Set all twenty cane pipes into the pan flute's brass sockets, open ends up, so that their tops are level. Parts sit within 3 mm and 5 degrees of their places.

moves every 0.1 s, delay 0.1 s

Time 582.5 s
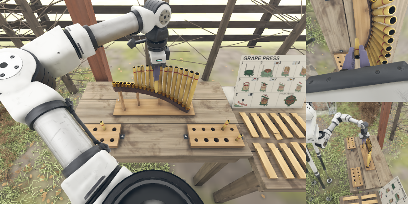C548 R500593367500600500485500599013e435543304 E500549

R452493517500489500500
R457495519500489501500
R466497520500491501500
R477500520500495501500
R487501516501498500500
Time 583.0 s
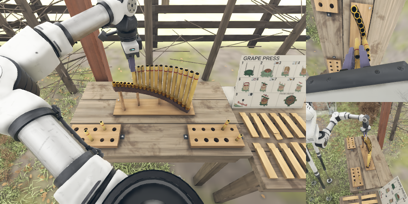C548 R476589376500600499467501594013e431543298 E500549

R494501508501499500500
hold
hold
hold
hold
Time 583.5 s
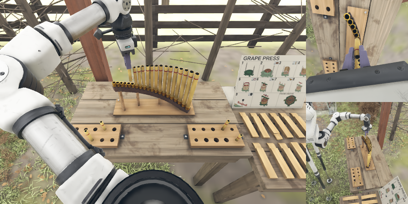C548 R473590380500600500465500594013e432543300 E500549

R503503501
R505507502
R505513502
R502518501e497511503
R500520500e496513502
R500519500
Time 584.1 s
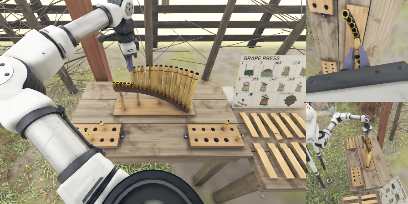C548 R474593381500600500465500594013e432545301 E500549

R500512500
hold
hold
R500501500499500500519
hold
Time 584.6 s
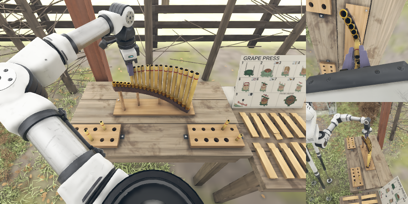C548 R474599381500600500465500594013e431548301 E500549

hold
R500501500500500500500
R500501500
hold
R493499496
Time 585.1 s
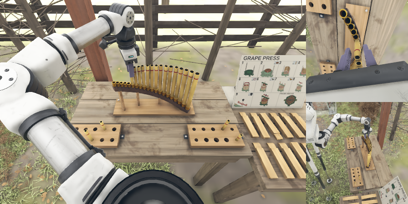C548 R474599381500600500465500594032e431548301 E500549

R481497490
R471496481
R466497471500499500500
R465500463
R464504458500498500500
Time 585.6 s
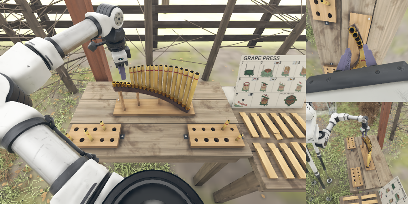C548 R465598373500600500465500593032e425548292 E500549

R465511456
R467517456
R469524457499499500500
R470528458499498500500e486517454
R470531459e488520453
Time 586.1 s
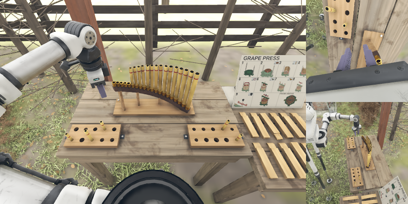C548 R447605352500600500462500593032e414551267 E500549

R471533460500499500500
R473533462500499501500
R476531465500498501500
R481526472
R486518479
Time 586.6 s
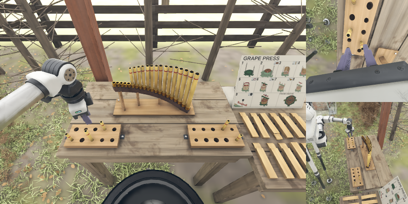C548 R433621332500600500460499592032e411560244 E500549

R492511488
hold
R499501499
hold
hold
